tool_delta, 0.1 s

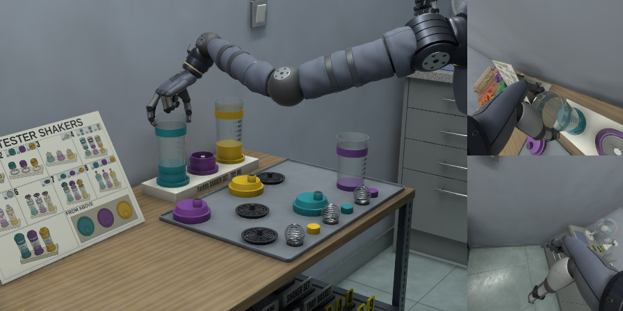R 570 289 2205, 0 100 0, -22 0 98, 96, tips 15 -12 123, 21 106 124, 4 106 125, -13 107 122, -28 104 102. L -169 528 1912, -1 100 -1, 95 1 33, 79, tips 15 0 125, 24 -94 126, 7 -93 125, -10 -43 56, -22 -42 51. Base. Camera 738, 0 31 95, 100 0 0

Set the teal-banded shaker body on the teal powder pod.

R502501500500500500500 L501499503499500551485t501471499i498516501m500515499r500500500l501500501 B500500500
